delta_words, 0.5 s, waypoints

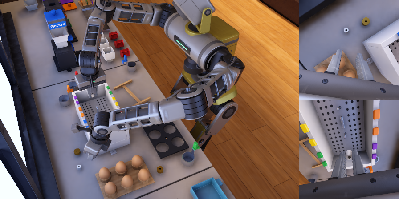R -241 894 914, -8 98 16, -89 0 -46, 15. L -210 948 654, -29 95 11, 35 0 94, 32. Base. Camera 1070, 0 71 70, 100 0 0

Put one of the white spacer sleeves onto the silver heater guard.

R right 11 down 43 near 9 cw 3 close 15 L right 0 B500500500
